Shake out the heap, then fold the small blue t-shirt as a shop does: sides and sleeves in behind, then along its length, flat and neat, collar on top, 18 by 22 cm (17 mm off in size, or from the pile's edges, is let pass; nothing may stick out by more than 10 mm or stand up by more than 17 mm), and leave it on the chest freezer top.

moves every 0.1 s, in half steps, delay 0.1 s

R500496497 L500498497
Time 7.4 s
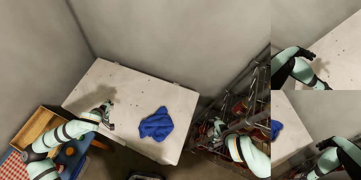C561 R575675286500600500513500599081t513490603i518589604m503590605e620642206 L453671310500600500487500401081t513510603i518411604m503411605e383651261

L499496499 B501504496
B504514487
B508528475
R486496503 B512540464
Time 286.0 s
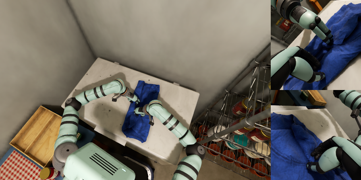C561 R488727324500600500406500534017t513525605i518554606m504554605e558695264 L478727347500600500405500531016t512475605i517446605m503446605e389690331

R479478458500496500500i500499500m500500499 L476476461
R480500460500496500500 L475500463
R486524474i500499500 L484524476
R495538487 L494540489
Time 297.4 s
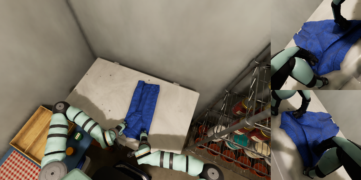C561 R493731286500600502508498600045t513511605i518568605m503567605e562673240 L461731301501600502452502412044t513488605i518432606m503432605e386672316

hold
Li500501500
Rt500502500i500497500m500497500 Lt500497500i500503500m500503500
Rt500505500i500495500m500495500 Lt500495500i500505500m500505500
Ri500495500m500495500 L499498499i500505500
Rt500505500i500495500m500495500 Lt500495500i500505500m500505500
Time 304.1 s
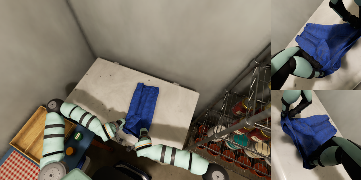C561 R494717289499600492508508599000t512534606i519543606m503544606e561661240 L462719304496600493452492412000t513470606i518458606m504456606e385661315

R503458506494500500500 L500462500494500503500
R503458506494500500500 L500462500494500503500
R502458507494500500500 L501462499494500503500
R502458507494500500500 L501462499494500503500
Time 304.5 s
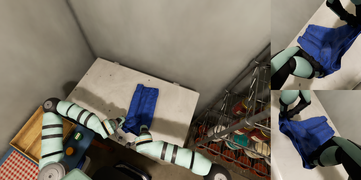C561 R494709290499599487508513599000t512534606i519543606m503544606e560654240 L462712304494599489453487413000t513470606i518458606m504456606e384655314

R502458507493500502500 L500462500494500503500
R502458507493500502500 L500462500493500504500
R502458507492500500500 L500462500493500504500
R503458506492500500500 L501462501493500504500
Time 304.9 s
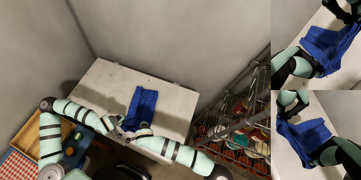C561 R495700292498598482508518598000t512534606i519543606m503544606e559649239 L463704304491598484453482414000t513470606i518458606m504456606e384650313

R503458506493500502500 L500462503493500504500
R502460507494500500500 L500464503494500503500
R502466507494500500500 L501470501494500503500
R500474503 L501478501
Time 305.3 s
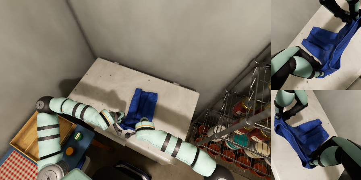C561 R495692294498597476508524597000t512534606i519543606m503544606e556644239 L463696305489597479454476415000t513470606i518458606m504456606e384646311

R500486500497500500500 L500486500499500501500
hold
hold
hold
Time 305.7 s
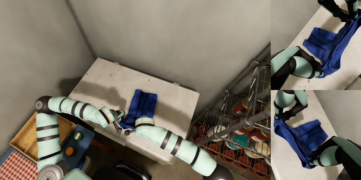C561 R495689295498596474508526596000t512534606i519543606m503544606e555642239 L463693305488596477454474415000t513470606i518458606m504456606e384644311

hold
R503494506 L502494504
R506492514 L506492511499500501500
R508490521497500500500 L509490520
R511486529 L509490525499500501500
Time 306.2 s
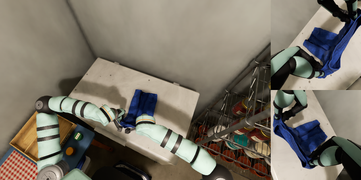C561 R496688297498596473508527596000t512534606i519543606m503544606e555642240 L464692307487596476454473415000t513470606i518458606m504456606e384644311

R511486532497500500500 L509490528497500503500
R512490531497500500500 L512490528496500502500
R512492531497500500500 L512492528497500500500
R512492531494500500500 L512494531497500503500
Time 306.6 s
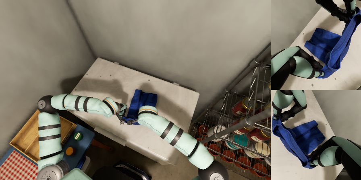C561 R499686305497595470508530595000t512534606i519543606m503544606e552643243 L466691314486595473455470416000t513470606i518458606m504456606e386645312

R512494531494500500500 L512494531497500503500
R512496531497500500500 L511494529496500502500
R509496525497500500500 L509494522
R508496518 L508496515499500501500
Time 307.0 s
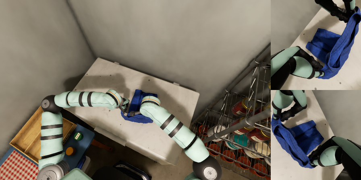C561 R501685312497594466507534594000t512534606i519543606m503544606e549644247 L468690321484594470455466417000t513470606i518458606m504456606e390646313

R504496507500500500500 L504496507
hold
hold
hold
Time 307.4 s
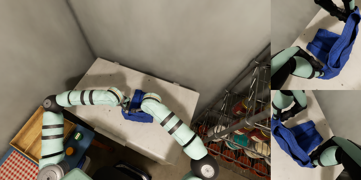C561 R502685314497594466507535594000t512534606i519543606m503544606e547645248 L469690323483594470455465417000t513470606i518458606m504456606e391647313

hold
hold
R497496494 L497498494 B501500500
R495496490 L495498490 B504500500
R494498486 L494496486 B506500500
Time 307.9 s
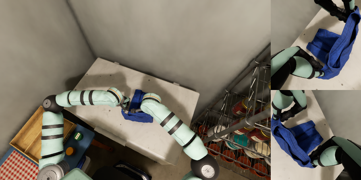C561 R502685313497594466507534594000t512534606i519543606m503544606e547644248 L469690322484594470455466417000t513470606i518458606m504456606e391647313

R492498485 L492498485 B508500500
R491498480 L492498482 B510500500
R491496478 L489496476 B512500500
R489496473 L488496475 B514500500
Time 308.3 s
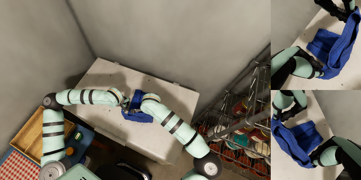C561 R502685313497594466507534594000t512534606i519543606m503544606e550644250 L469690323484594470455466417000t513470606i518458606m504456606e391646316

R488498472 L488496472 B515500500
R488498472 L488498472 B515500500
R486496471 L486498471 B515500500
R485496469 L485496469 B515500500
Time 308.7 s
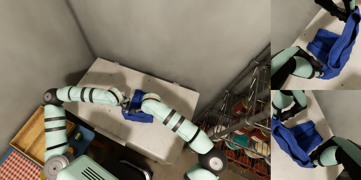C561 R502685314497594466507534594000t512534606i519543606m503544606e554642254 L469690323484594470455466417000t513470606i518458606m504456606e391644321

R486496471 L486496471 B515500500
R486496474 L486496474 B514500500
R489498476 L488496475 B513500500
R489498476 L489496476 B512500500
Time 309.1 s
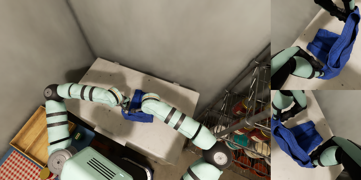C561 R502685314497594466507534594000t512534606i519543606m503544606e558640257 L469690323484594470455466417000t513470606i518458606m504456606e391643325

R489496479 L491498480 B510500501
R492496482 L494498483 B508500501
R494496486 L494496486 B506500500
R495496490 L495496490 B504500499
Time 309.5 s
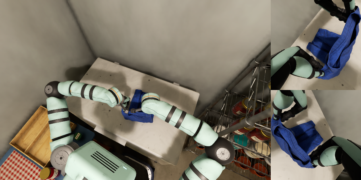C561 R502685314497594466507534594000t512534606i519543606m503544606e561639261 L469690323484594470456466417000t513470606i518458606m504456606e392642329

L498496493
hold
hold
hold
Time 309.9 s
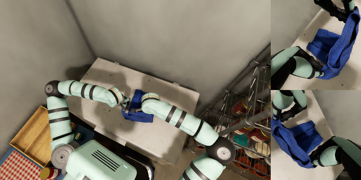C561 R502685314497594466507534594000t512534606i519543606m503544606e561638261 L469690323484594470455466417000t513470606i518458606m504456606e392641330

hold
R503498508 L503498508
R508498518 L506498517499498501500
R512500528499502501500 L508500527496496502500
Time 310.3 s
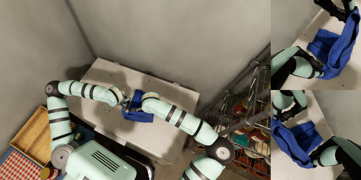C561 R502685315497594466507534594000t512534606i519543606m503544606e561639261 L470690324483594470456465417000t513470606i518458606m504456606e392641330

R514502535497504500500 L511502535496494502500
R513502539 L512502536496494502500
R513504539499502501500 L512504536497496503500
R514508538 L512506534497498503500
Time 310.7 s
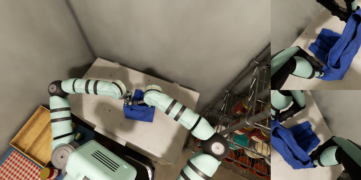C561 R505686324496593464509536593000t512534606i519543606m503544606e559641265 L472691332483592465460461417000t513470606i518458606m504456606e394643331

R512510536500500500500 L512508534496500502500
R512512536499500501500 L511512532496500502500
R512514536 L509514531496500502500
R512516534500500500500 L511514529
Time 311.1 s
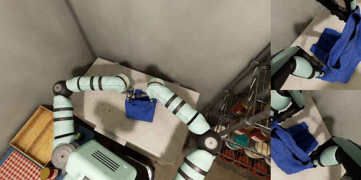C561 R508689333494592462509538592000t512534606i519543606m503544606e556645269 L474694340482591462461458418000t513470606i518458605m504456606e398646332

R512518534499502501500 L511516529497500503500
R511522532 L511518529497500503500
R512524531500500500500 L511520527496500502500
R512524528499500501500 L509522525496500502500
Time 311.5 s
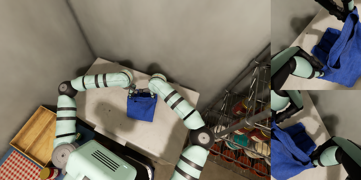C561 R510694341494592461509540591000t512534606i519543606m503544606e552649273 L477698347480589459461455420000t513470606i518458605m504456606e402650334

R509526528 L509524525496500502500
R508528527500500500500 L508526524496500502500
R509532525497500500500 L508528521497500503500
R509532522 L508528518497500503500
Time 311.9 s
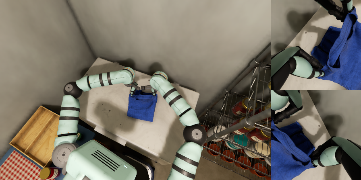C561 R512701348493591459509541591000t511534606i519543606m503544606e548655277 L479704353478587455462451422000t513470606i518458605m504456606e406655335

R509534520 L508530518496500502500
R508534518500502500500 L506530517496500502500
R508534515499502501500 L506530514
R505528510499500501500 L505524510499500501500
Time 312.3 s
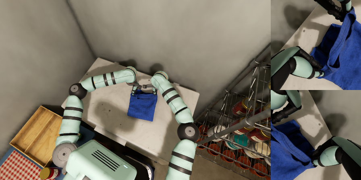C561 R514709353492590458509543590000t511534606i519543606m503544606e543661280 L480712358477585452463447424000t513470606i518458605m504456606e410660336

R503518506 L503516506
R501508501 L500508500
L500500497500500500500
hold
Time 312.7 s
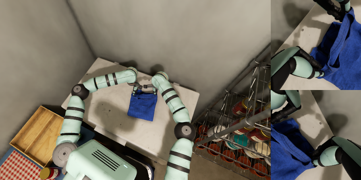C561 R515713355492590457509544590000t511534606i519543606m503544606e540664282 L480716359477584452463446424000t513470606i518458605m504456606e412662336

hold
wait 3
R500502497 L501500499
R501508499 L500504500499498501500
R504514501 L501510501
